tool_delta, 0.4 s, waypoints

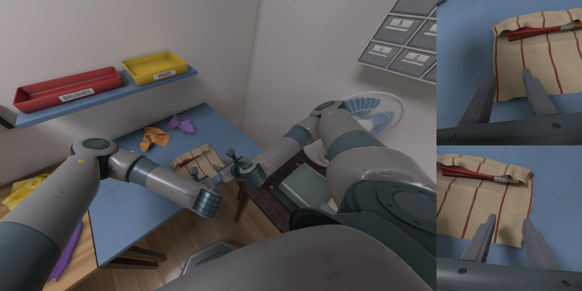R 6 604 396, -41 68 60, 82 0 57, 45. L -135 603 304, -40 69 59, 83 0 56, 45. Base. Head -23 49. Camera 651, 0 76 65, 100 0 0

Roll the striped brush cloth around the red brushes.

R473495515 L473501515 B500500500
